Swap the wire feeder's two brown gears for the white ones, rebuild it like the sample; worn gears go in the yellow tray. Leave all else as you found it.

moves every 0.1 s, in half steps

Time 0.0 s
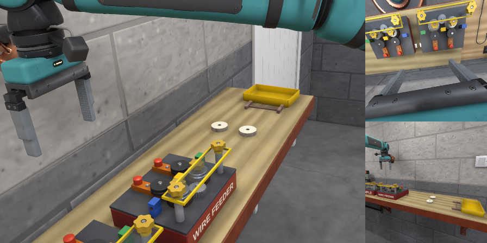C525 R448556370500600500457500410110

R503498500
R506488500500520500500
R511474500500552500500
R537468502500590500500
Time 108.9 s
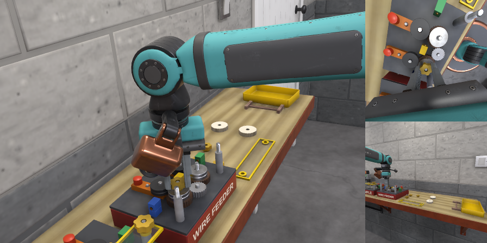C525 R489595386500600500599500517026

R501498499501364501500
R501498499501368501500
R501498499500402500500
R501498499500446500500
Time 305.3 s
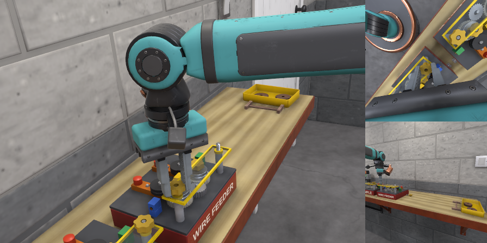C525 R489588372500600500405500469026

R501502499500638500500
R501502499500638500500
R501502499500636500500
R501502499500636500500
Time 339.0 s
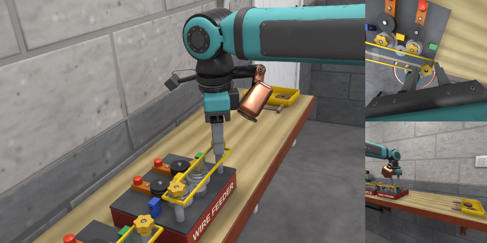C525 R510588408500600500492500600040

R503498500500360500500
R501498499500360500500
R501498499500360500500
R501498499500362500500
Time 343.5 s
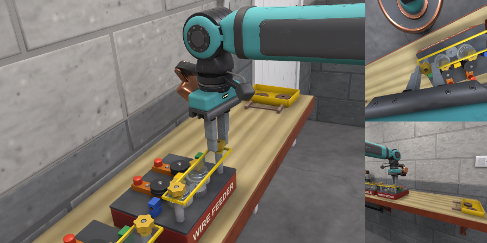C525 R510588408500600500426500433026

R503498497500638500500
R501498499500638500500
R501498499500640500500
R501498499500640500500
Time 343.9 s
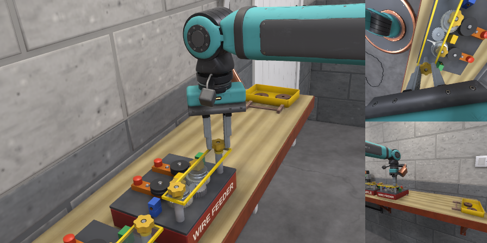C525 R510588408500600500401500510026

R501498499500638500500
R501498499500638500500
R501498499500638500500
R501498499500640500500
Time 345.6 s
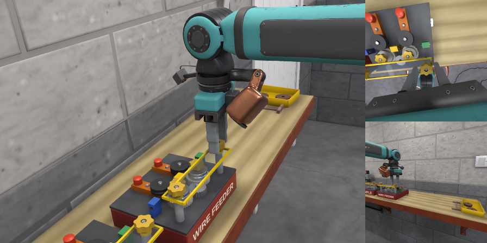C525 R510588408500600500541500591040

R501498499501458501500
R501498499500414500500
R501498499500380500500
R501498501501368499500
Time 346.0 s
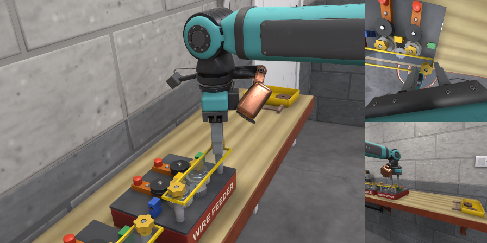C525 R510588408500600500503500600040

R503498500501366499500
R501498499501366499500
R501498499500366500500
R501498499500364500500
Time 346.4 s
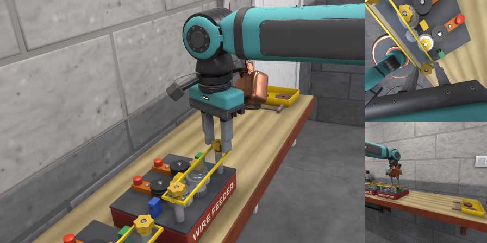C525 R510588408500600500430500571040

R503498500500364500500
R501498499500364500500
R501498499500366500500
R501498499500366500500
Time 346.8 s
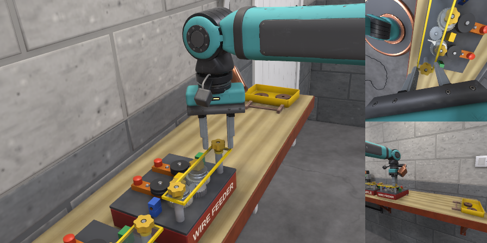C525 R510588408500600500400500498040

R501498499500366500500
R503498500500364500500
R503498500500364500500
R503498500501364501500
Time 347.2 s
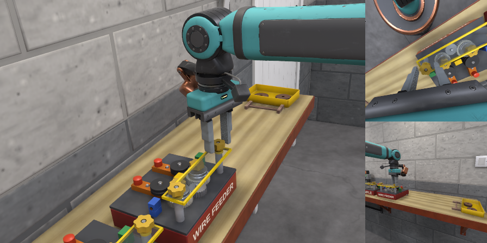C525 R510588408501600500426500433040

R501498499500366500500
R501498499500366500500
R501498499500366500500
R501498499499364501500
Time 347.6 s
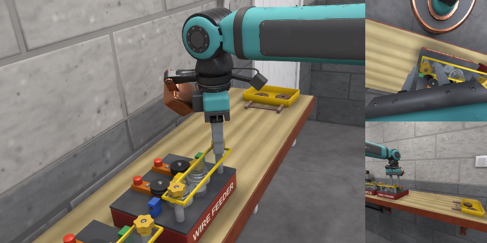C525 R510588408500600501507501400040

R503498497500364500500
R503498500500364500500
R503500500500366500500
R503498500499366499500
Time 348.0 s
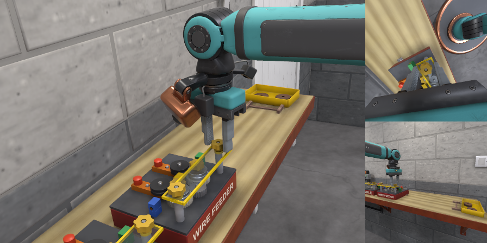C525 R510588408500600500578501437040

R501498499499366499500
R501498499500364500500
R501498499500388500460
R501498499500432500500
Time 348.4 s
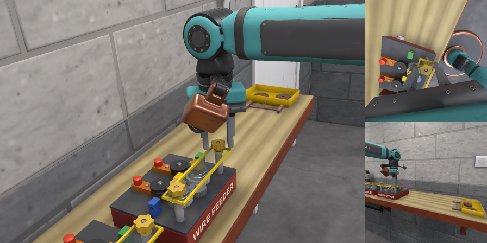C525 R510588408500600500599500511036

hold
hold
R501498499500524500500
R501498499500568500500
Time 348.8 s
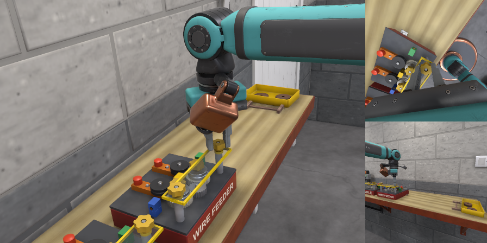C525 R510588408500600500598500520026

R501498499500608500500
R501498499500630500500
R501498499500634500500
R501498499500634500500
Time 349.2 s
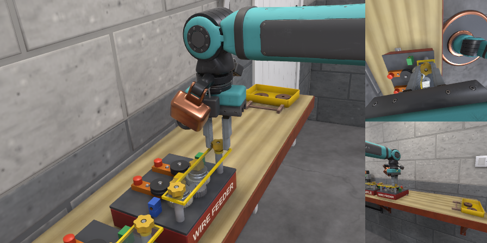C525 R510588408500600500588500453026

R501498499500634500500
R501498499500634500500
R501498499500636500500
R501498499500636500500
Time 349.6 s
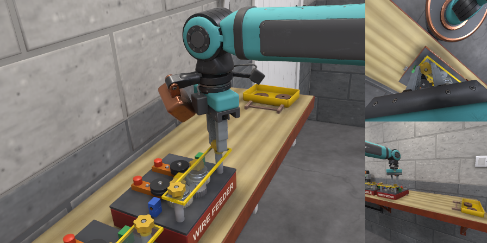C525 R510588408500600500527500404026

R501498499500636500500
R501498499501634501500
R501498499501634501500
R501498499501636501500
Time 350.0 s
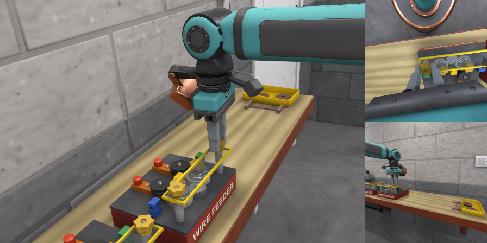C525 R510588408500600500448500414026

R501498499501636501500
R501498499501636501500
R501498499501634501500
R501498499501634501500
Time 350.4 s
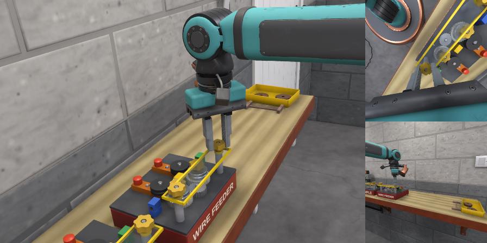C525 R510588408500600500402500479026

R501498499501634501500
R501498499501636501500
R501498499501636501500
R501498499501636501500
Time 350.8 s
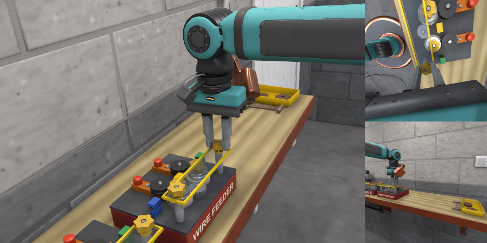C525 R510588408500600500417500556026

R501498499501636501500
R501498499501634501500
R501498499500634500500
R501498499500634500500
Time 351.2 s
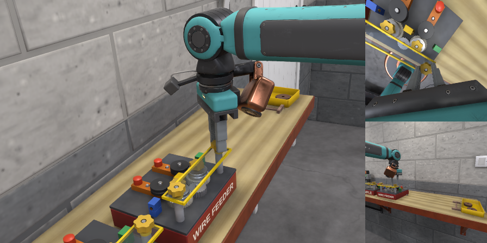C525 R510588408500600500474500597026

R501498499500626500500
R501498499500586500500
hold
R501498499500512500500
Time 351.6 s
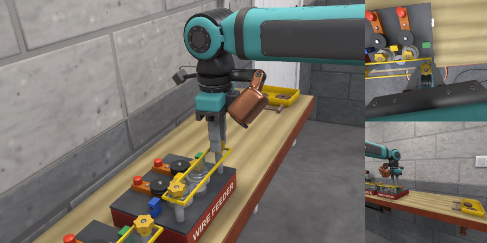C525 R510588408500600500540500592026

hold
hold
hold
R501498499501500499514
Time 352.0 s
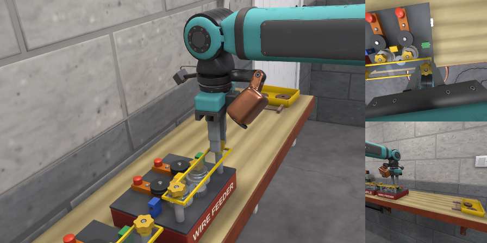C525 R510588408500600500541500591026

hold
hold
hold
R501498499500488500500
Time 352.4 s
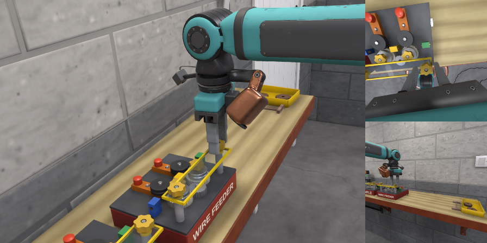C525 R510588408500600500541500591040

R501498499500450500500
R501498499500406500500
R501498499500376500500
R503498500500364500500
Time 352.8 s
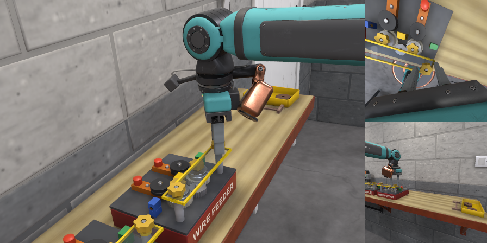C525 R510588408500600500488500599040

R503498500500364500500
R503498500500362500500
R501498499500364500500
R501498499500364500500
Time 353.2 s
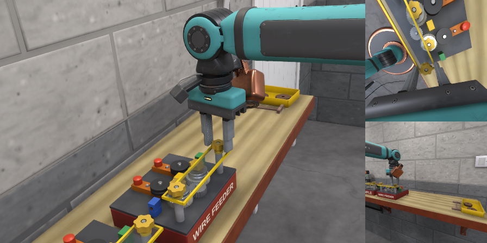C525 R510588408500600500419500559040

R501498499500364500500
R501498499500362500500
R501500499500362500500
R501500499501364501500
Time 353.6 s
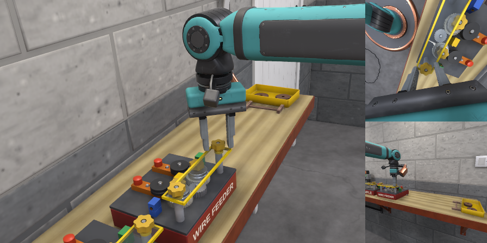C525 R510588408500600500402500481040

R501498499501364501500
R503498500501364501500
R503498500500362500500
R503498500500362500500
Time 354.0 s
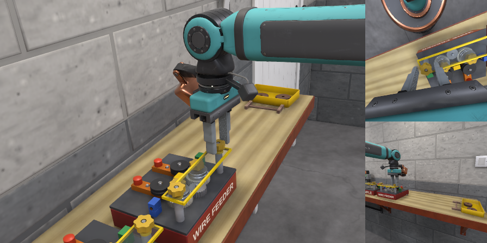C525 R510588408500600500447500415040

R501498499500364500500
R501498499500364500500
R501498499500364500500
R501498499500362500500
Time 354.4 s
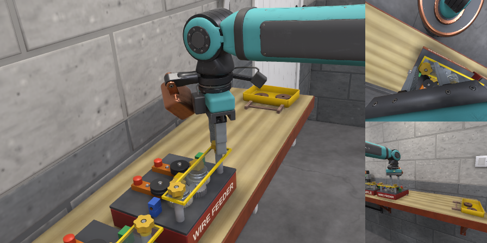C525 R510588408500600500526500403040

R501498499500364500500
R501498499500364500500
R503498500500364500500
R503498500500362500500
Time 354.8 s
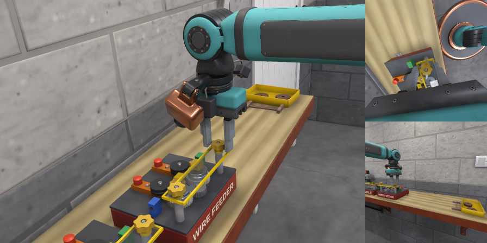C525 R510588408500600500588500453040

R503498500500362500500
R501498499500364500500
R501498499501366499460
R501498499501400499500
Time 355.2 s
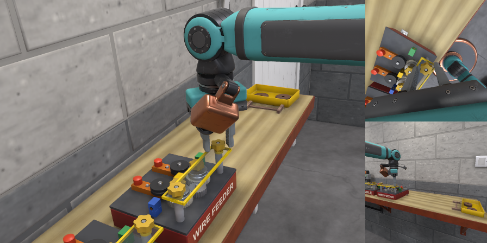C525 R510588408500600500595500532040

R501498499500444500500
hold
hold
hold
R501498499500504500500
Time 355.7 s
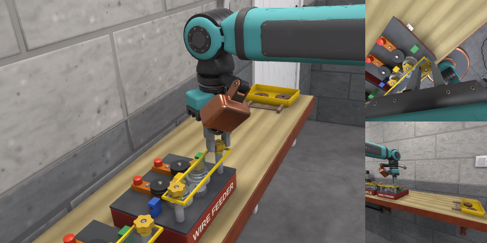C525 R510588408500600500589500546026

R501498499500536500500
R501498499500580500500
R501498499500616500500
R501498499500630500500
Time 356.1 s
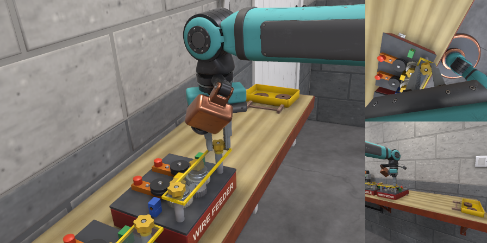C525 R510588408500600500600500501026

R501498499500632500500
R501498499500634500500
R503498500499634501500
R503498500499634501500
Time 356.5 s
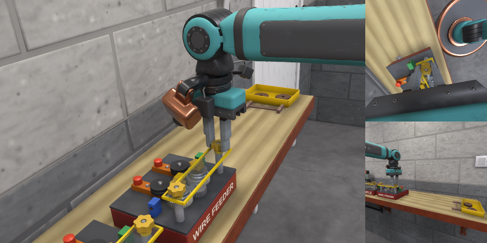C525 R510588408500600500570500429026

R503498500499634501500
R501498499500634500500
R501498499501634501500
R501498499501632501500
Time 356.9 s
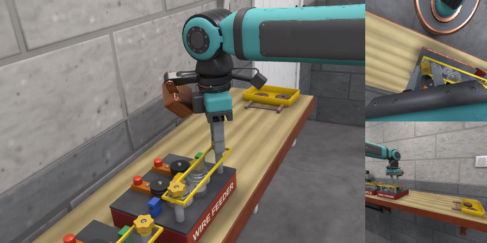C525 R510588408500600500497500400026

R501498499501632501500
R501498499501634501500
R503498497501634501500
R503498497501634501500
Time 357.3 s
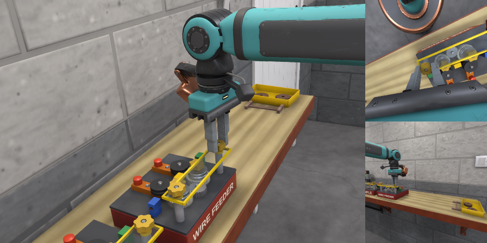C525 R510588408500600500433500425026

R503498497501632501500
R503498497501634501500
R503498497500634500500
R501498499500634500500
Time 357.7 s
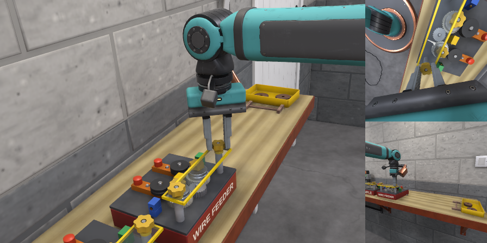C525 R510588408500600500400500506026

R501498499501634501500
R501498499501634501500
R501498499501634501500
R500498497501632501500
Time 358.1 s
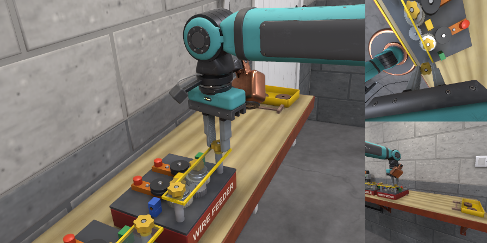C525 R510588408500600500435500576026

R500498497501632501500
R500498497501634501500
R501498499501616501500
R501498499500576500500
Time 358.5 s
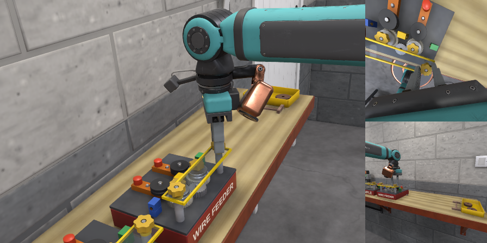C525 R510588408500600500502500600027

hold
hold
hold
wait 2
R501498499500502500514
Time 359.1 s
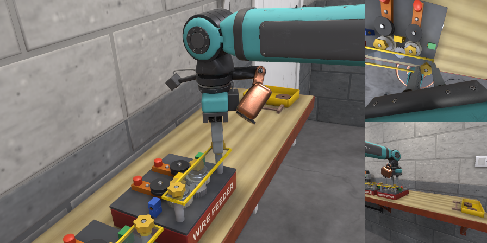C525 R510588408500600500510500600026

hold
hold
hold
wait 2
R501482499
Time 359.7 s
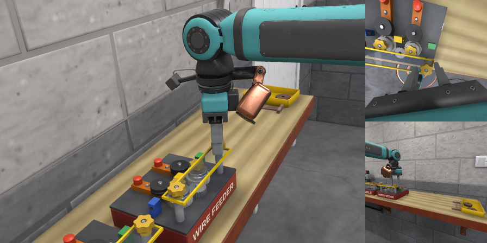C525 R510588408500600500511500599040

R503460500
R507426505
R515404513
R535396535
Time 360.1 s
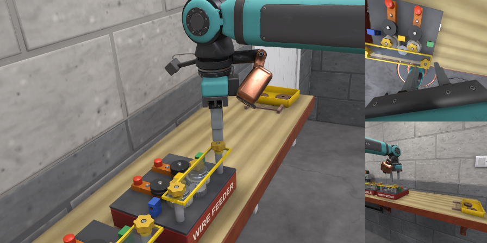C525 R511578409500600500511500599040

R556404558500500500540
R574426581500500500540
R585446593500500500540
R589466597501500499540
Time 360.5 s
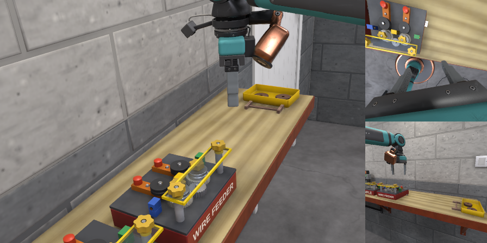C525 R521564421499600499510501599083

R585476593501500499527
R570484577
R551490556
R531494531
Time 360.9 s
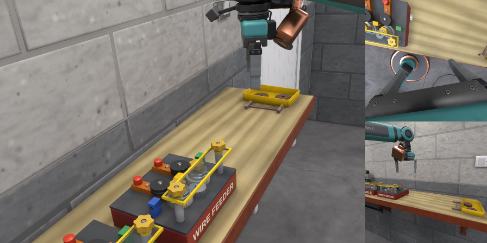C525 R534561435499600499510501599110

hold
R507498502
hold
hold
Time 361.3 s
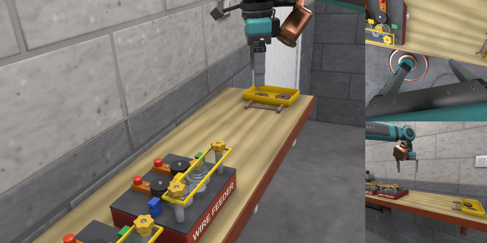C525 R535561436500600500510500599110

hold
hold
hold
hold
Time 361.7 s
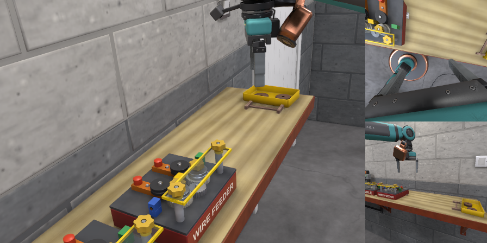C525 R535561436500600500510500599110

hold
hold
hold
hold
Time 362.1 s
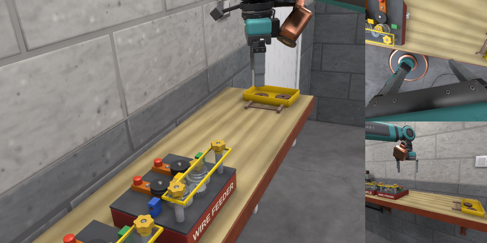C525 R535561436500600500510500599110

done
